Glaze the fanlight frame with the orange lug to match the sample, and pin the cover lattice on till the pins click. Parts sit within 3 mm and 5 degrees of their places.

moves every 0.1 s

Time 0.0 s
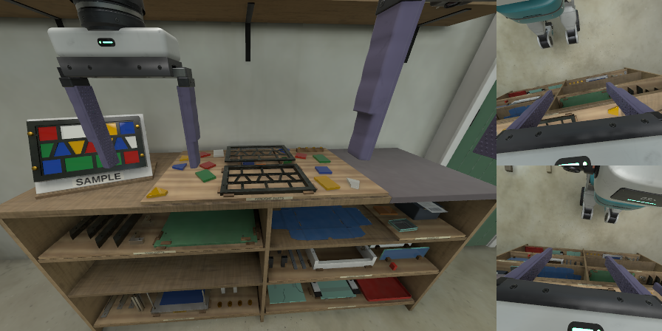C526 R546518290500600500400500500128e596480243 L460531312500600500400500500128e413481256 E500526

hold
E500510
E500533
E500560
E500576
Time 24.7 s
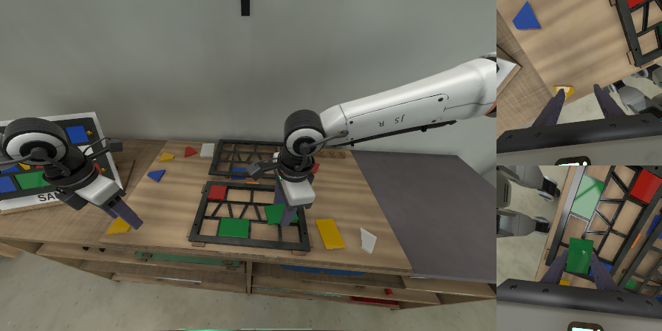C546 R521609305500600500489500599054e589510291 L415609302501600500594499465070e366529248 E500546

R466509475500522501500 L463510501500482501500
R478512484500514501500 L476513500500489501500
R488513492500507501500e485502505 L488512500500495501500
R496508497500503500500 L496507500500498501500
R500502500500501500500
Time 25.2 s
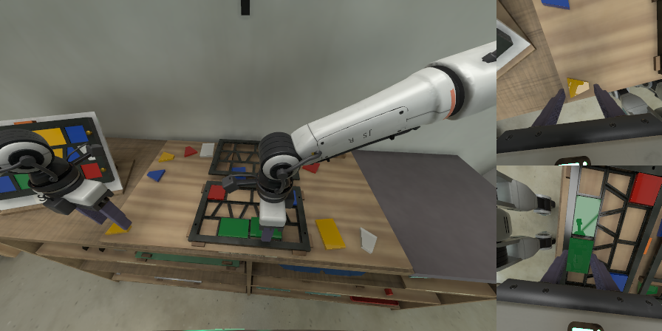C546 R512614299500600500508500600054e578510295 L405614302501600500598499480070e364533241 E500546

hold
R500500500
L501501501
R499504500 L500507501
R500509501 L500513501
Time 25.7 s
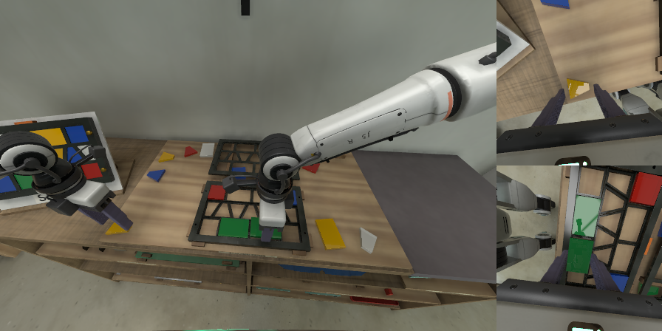C546 R512615299500600500508500600054e578511295 L405616302500600500598500479070e364533242 E500546

R500511501 L500515501
R499509500 L500514501
R499505500 L500508501
R500502500 L500502500
hold
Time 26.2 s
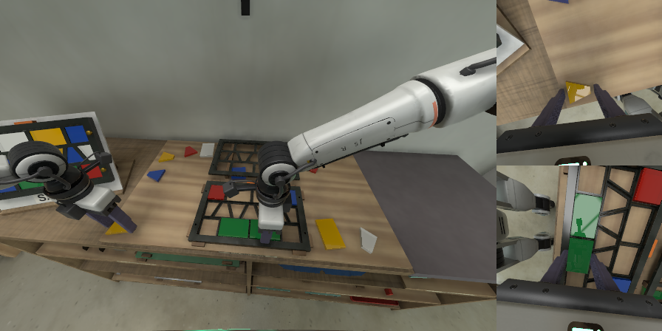C546 R512619299500600500508500600054e577513296 L406621303500600500598500479070e364533243 E500546

R500500500500501500511 L500500500500500500469
hold
R500499500500500500500
hold
hold
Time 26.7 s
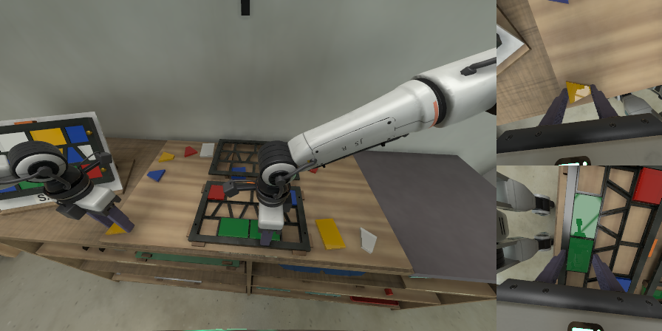C546 R512618299500600500508500600065e577513296 L405621303500600500598500479054e364533243 E500546

hold
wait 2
R500493500 L500492500
R500485500 L500482500
R500478500 L501473500
R500475500 L500470500
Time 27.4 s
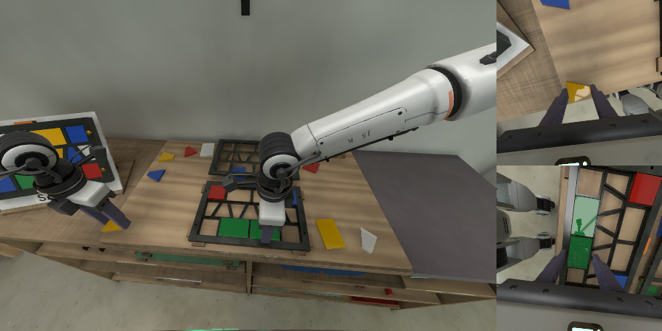C546 R512613299500600500508500600065e578510295 L406614303500600500598500479054e364533242 E500546

R500478500 L500475500
R500485500 L500482500
R500492500 L500490501
L500497500
hold
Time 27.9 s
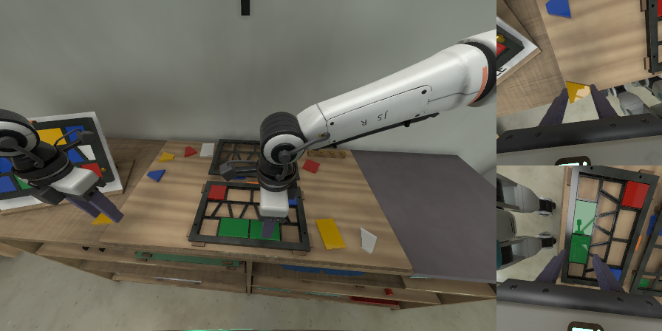C546 R512605299500600500508500600065e580507293 L406605303500600500598500479054e364532241 E500546

hold
B500500496
B500500484
B500500469
R501500500 L501500501 B500500454
B500500442
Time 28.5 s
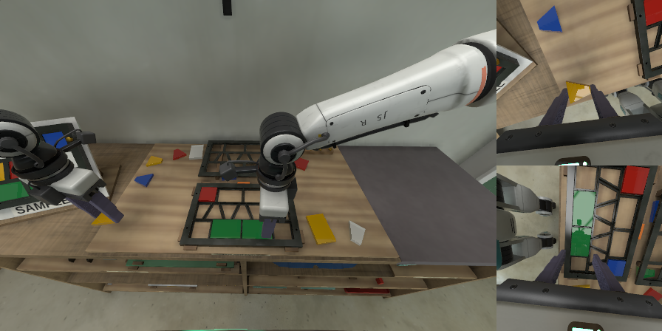C546 R512606299500600500508500600065e580507293 L406606303500600500598500479054e364532241 E500546

R501500500 L501500501 B500500435
B500500432
B500500434
B500500441
L500500499501500500500 B500500452
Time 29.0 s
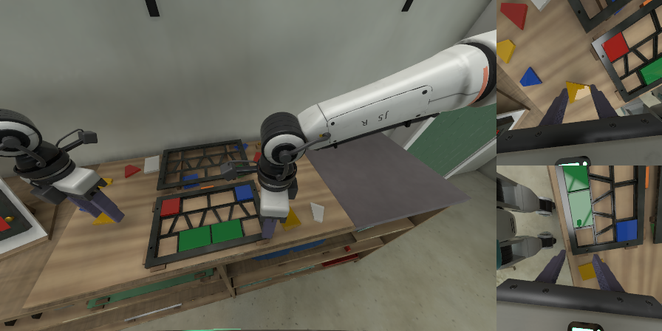C546 R512606299500600500508500600065e580507293 L406606303500600499598500479054e364532241 E500546

B500500465
B500500481
L499499500
R499500500
L499500499
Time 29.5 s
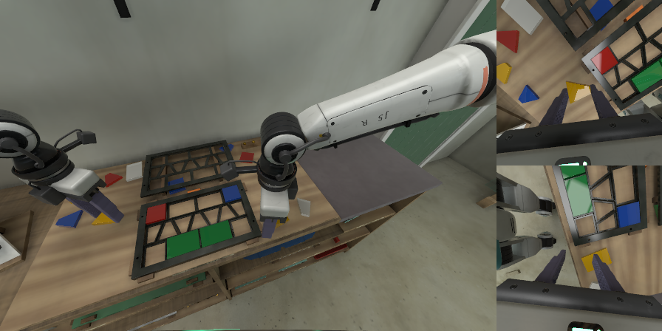C546 R512606299500600500508500600065e580507293 L406606303500600500598500479054e364532241 E500546

hold
hold
hold
R506500503500501500505 L508500500500505500500
R514501508500503500500 L518501501500512500500
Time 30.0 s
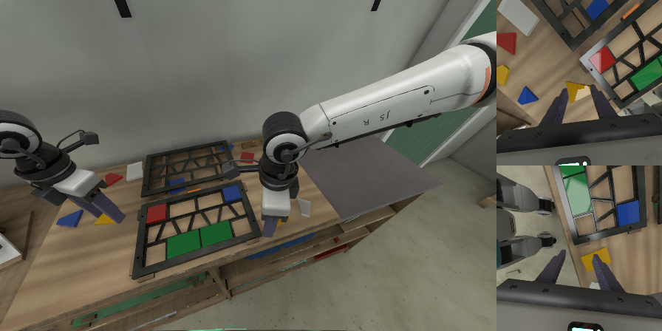C546 R514606300500600500509500600065e581507293 L408606303500600500597500474054e364532241 E500546

R523502513500505500500 L530501501500520500500
R530503516500506500500 L540502501500526500500
R536503519500507500500 L547502502500530500500
R540503522500508500500 L551503502500533500500e520484541
R540504522500508500500 L552503502500534499500
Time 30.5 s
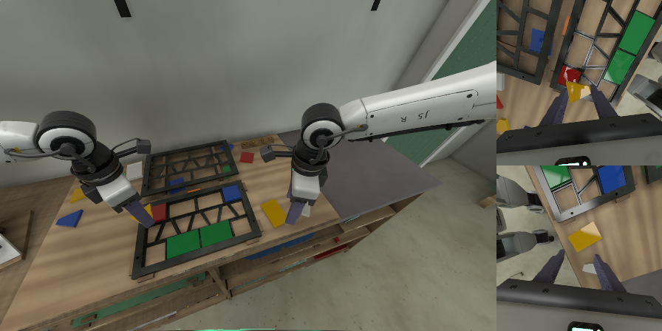C546 R532607310499600500522500597070e596510287 L432607304499600500569501428054e371525258 E500546

R538506521500507499500e523505488 L550504501500533499500
R533509518500506499500e517505491 L545508501500529499500
R526512515500505499500e514507494 L536512501500524499500
R517514509501503500500e507507498 L523514501500515499500
R508512504501502500500e502505500 L511513501500507499500
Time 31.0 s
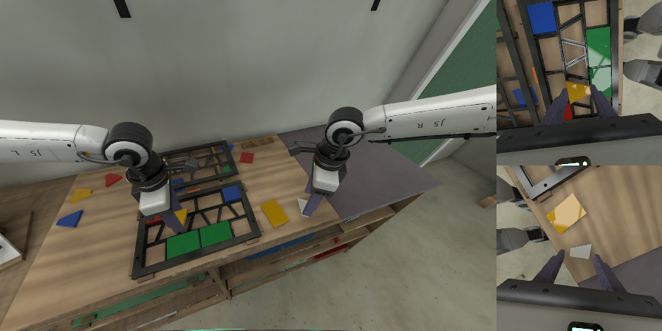C546 R546613318499600500531500595070e605514283 L451613304500600500532500405054e384523276 E500546

R502506501 L503508501
hold
hold
hold
R499507500 L500504500
R499514501e501512504 L500508500
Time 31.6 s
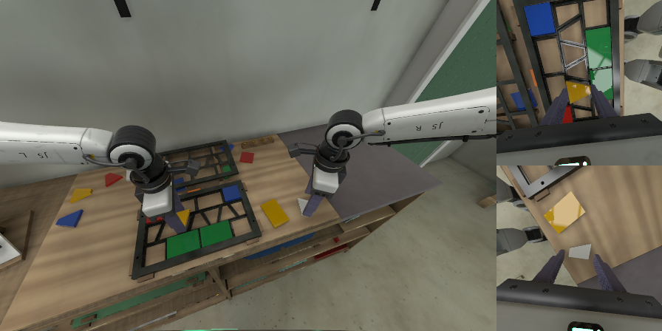C546 R546615318500600500532500595070e605515284 L451615304500600500532500405054e385524278 E500546

R500516501e501518505 L500510500
R500514500e500514504 L500509500
R500508500500500500500e500507502 L500505500
hold
R500500500
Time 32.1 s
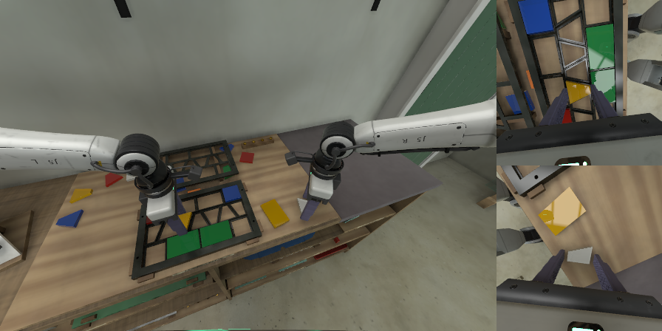C546 R546621318500600500532500595070e605521285 L451618304500600500532500405054e385526278 E500546

R500500500500500500469 L500500500500501501512
hold
L500500500500500500500
hold
hold
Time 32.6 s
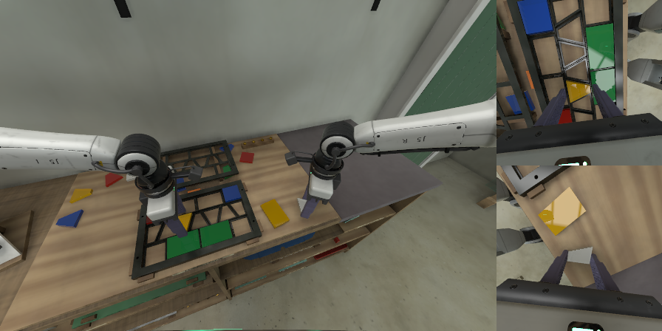C546 R546621318500600500532500595053e605521285 L451618304500600500531500405065e385526279 E500546

hold
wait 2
R500494500 L500489500
R500486500 L497479500500498500504
R498478499500499500500 L481477500500491500500
R493475499500498500500 L464480501500483500500
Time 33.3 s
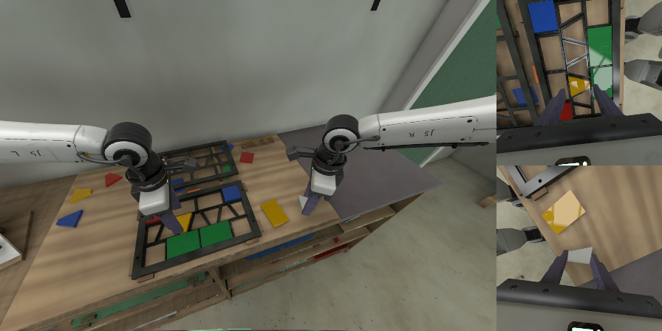C546 R546615318500600500531500595053e606518284 L448611304500600500537500407066e382524274 E500546

R481478500500494500500 L450487502500476500500
R470485500500490500500 L443495502500472500500
R462492500499487499500 L439500502500470500500
R458497500500485500500e465496519 L439501502500470501500
R456499500500484500500 L439500502499470501500
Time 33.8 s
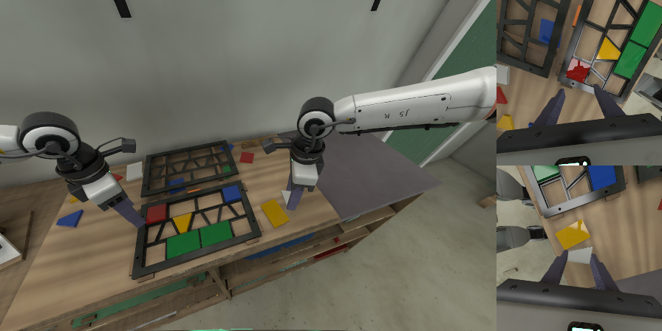C546 R529608318501600499512500599053e594515290 L418608305501600500578500438070e367529250 E500546

R456499500500485501500 L439500503499470501500
R456500500500485501500 L439500503500471501500
R456501500501485501500 L439500502500471501500
R457502500501485501500 L439500502500470501500
R461504500500486500500 L440501503500471501500
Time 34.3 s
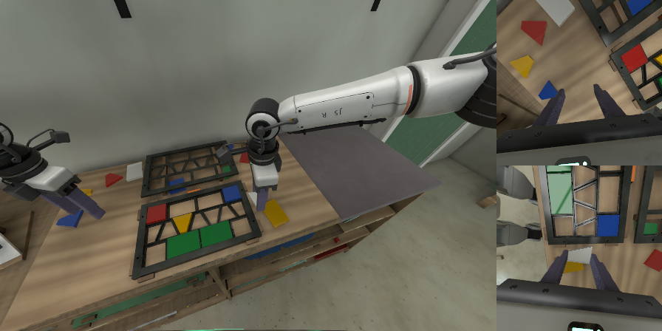C546 R508609318500600500486500599053e574518298 L387608307501600500599499484070e362536235 E500546

R467507500500488500500 L445505503500474501500
R474510500501491501500 L453509502500477502500
R484511500501495501500 L469512501500484502500
R492510501500498501500 L484514501501492501500
R497506501 L494510501
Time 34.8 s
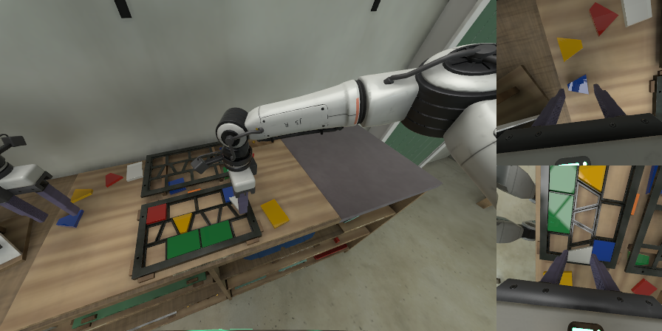C546 R493614318500600500469500595053e562522300 L363613307501600500597499525070e362537233 E500546

R500502500500499500500
L500500501500500501500
R500500500
hold
R500501500 L500501500
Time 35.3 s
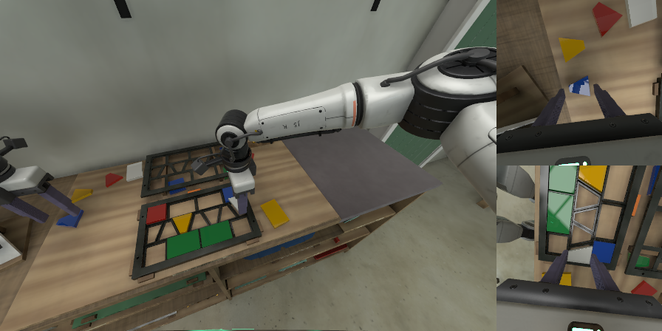C546 R493614318500600500468500595053e562523301 L362614308500600500597500526070e362537233 E500546

R500504500 L500507500
R500508500 L500513500
R499510500500501500500 L500515501
R499510499 L500513501
R500506499 L500508500
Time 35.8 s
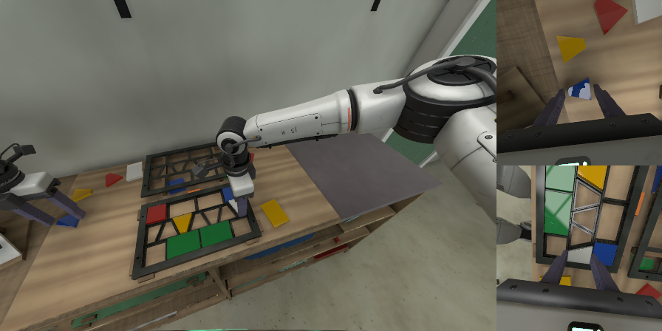C546 R493618318500600500469500595053e561525301 L362620308500600500597500526070e362537234 E500546

hold
hold
R500500501500500500512 L500500500500501500470
L500500500
R500500500
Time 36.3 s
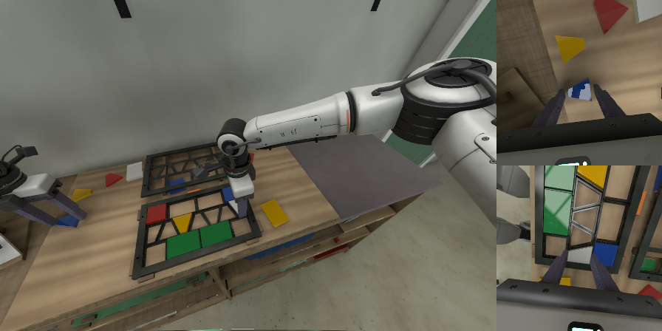C546 R493619318500600500469500595053e561525301 L362621308500600500597500525070e362537234 E500546

hold
hold
hold
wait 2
R500496500 L500490500
R500492500 L502480500500501500500
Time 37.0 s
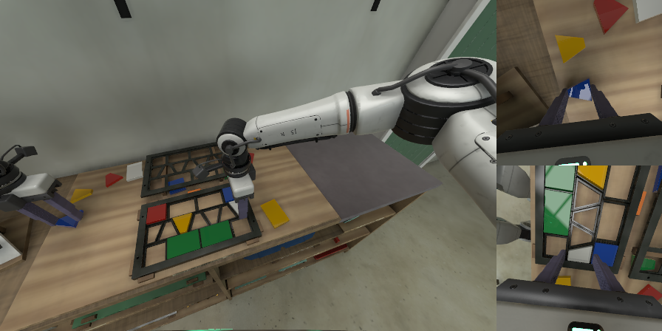C546 R493618318500600500469500595065e561525301 L362619308500600500597500525054e362537234 E500546

R500488500 L510473499500505500500
R501486499500500500534 L521472498500511500500
R506484499500499500500 L537481497500520500500
R512484498500498500500 L549491496499527500500
R519488497500497500500 L555497495499530500500
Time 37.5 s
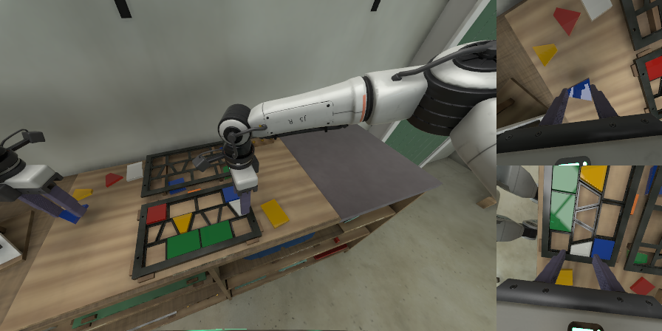C546 R495611318500600500468500595066e565521300 L377608307499600501600501496054e362537233 E500546

R525492497500496500500 L557499495499531499500
R528496496500495500500 L558500495499532499500
R529499495500495499500 L558501495500532499500e505492522
R529501495499495499500 L557500495500531499500e506489525
R528502496499496500500 L557500495499531499500
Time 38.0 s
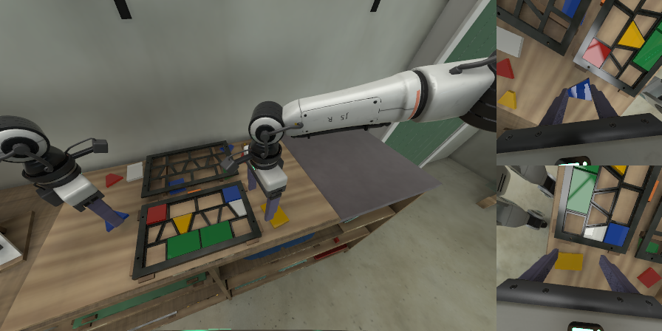C546 R510609315500600500459500591099e579519297 L409609304499600501580501440054e364533244 E500546

R525505497500496500500 L557500495499531499500
R521507497500496500500 L556501496500531499500
R515509497 L550505496500528499500
R509510498500499499500 L543509496500523499500e518494533
R505509499500499499500 L528513497500515499500
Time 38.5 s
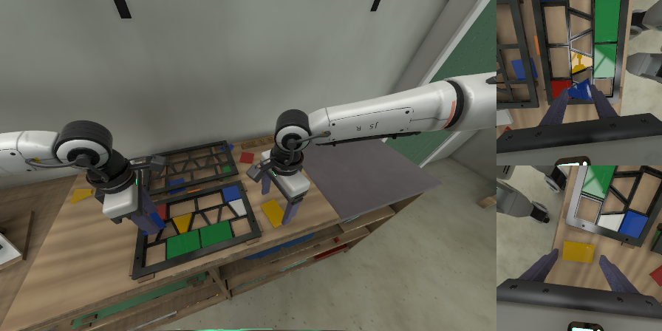C546 R520612314500600500455500589099e588520294 L437611301499600500538500408054e373529264 E500546

R502507500e500499500 L514513499500508499500
L505509500
R499501500
hold
hold
hold
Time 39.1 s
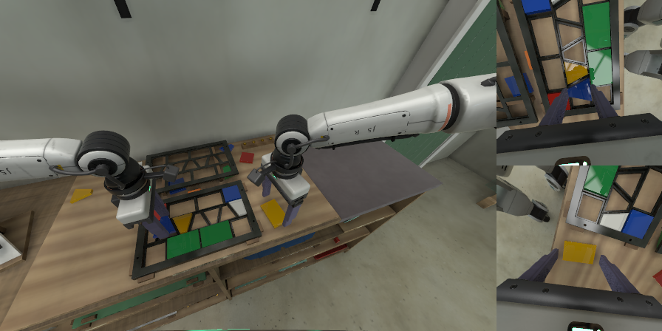C546 R521614314500600500454500589099e588520295 L441614301500600500531500405054e375530268 E500546

R500507500 L500504500
R500514500 L500508500
R500516500 L500510501
R500514500 L500509501
R500508500 L500506500
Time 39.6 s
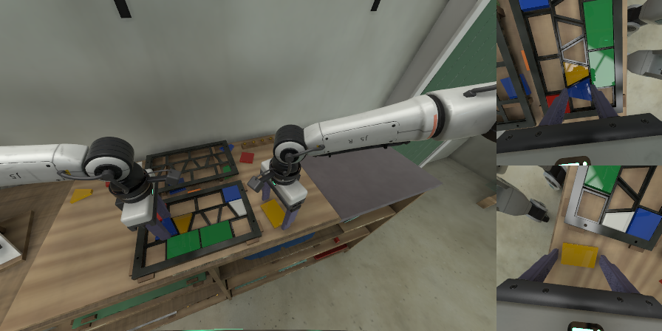C546 R521620314500600500454500589099e587523296 L441618301500600500532500405054e376531268 E500546

hold
hold
R500500500500500500470 L500499500500500500512
hold
L500500500
hold
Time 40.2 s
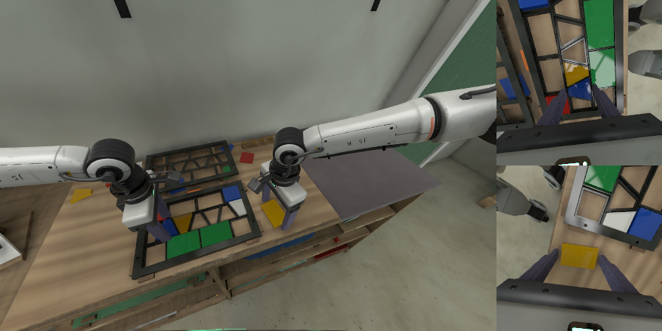C546 R521621314500600500454500589087e587524296 L441619301500600500531500405066e376531269 E500546

hold
hold
hold
hold
R500493500 L500490500
R500486500 L497480502500499500504
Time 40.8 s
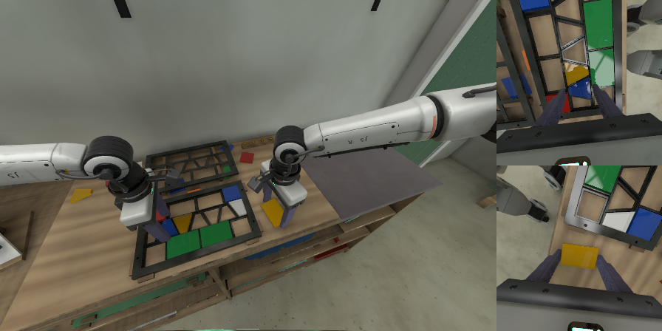C546 R521619314500600500454500589084e587523296 L441616301500600500532500405066e376531268 E500546

R498478500500499500500 L486476510500497500500
R494474501500496500500 L473480519500494500500
R482477504500487500500 L462487527500491500500
R470484507500477500500 L455495531500489500500
R461492509500471500500 L452499533500488500500e495499490
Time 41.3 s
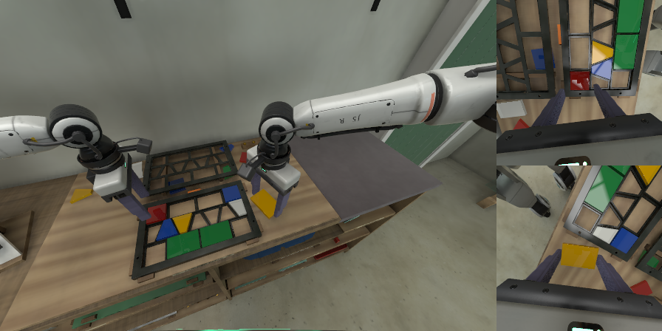C546 R511608316500600500433500574084e582519296 L422608314501600500546500411070e371530261 E500546

R458497510500468500500 L451500534500488501500
R457499510500466500500e459507509 L451500534500488501500
R456499510500466501500e458508507 L451501533500488501500
R455500510501466501500e458509504 L451501534501488501500
R456501510501466501500 L452501534501489501500
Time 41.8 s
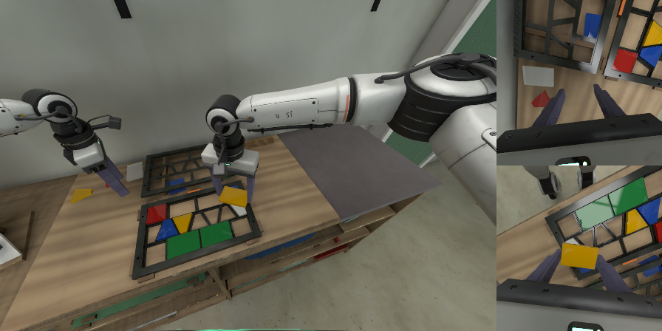C546 R487608321500600500402500520084e560524301 L396608332501600500565499424070e372530261 E500546

R457501509501467501500 L452501534500489501500
R460502509501469500500 L453502533500489501500
R466507508501474500500 L458505530501490501500
R473511507500480501500 L464509526501491501500
R484512504500487501500 L476513518501494501500
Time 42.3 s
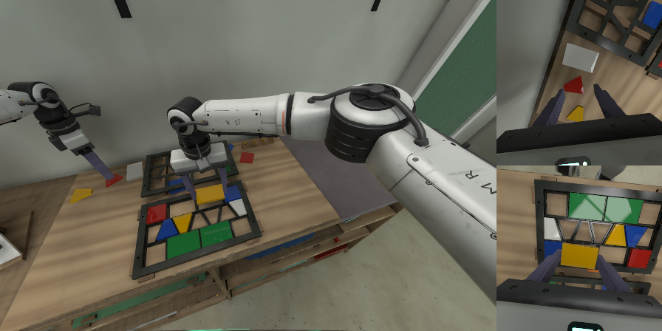C546 R469612325500600499404500472084e538531299 L373611348501600499578498437070e380533273 E500546

R493511502501494501500 L488515511501497501500
R498506501 L496510505
hold
hold
R500504500 L500507500
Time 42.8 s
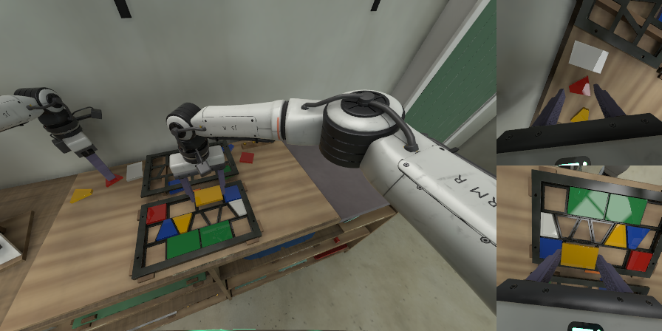C546 R468614326499600500405499469084e537533298 L371615350501600500579499438070e382535276 E500546

R500509500 L500513500
R500511499 L501516500
R500509500 L501513500500500501500
R500505500 L501508500
hold
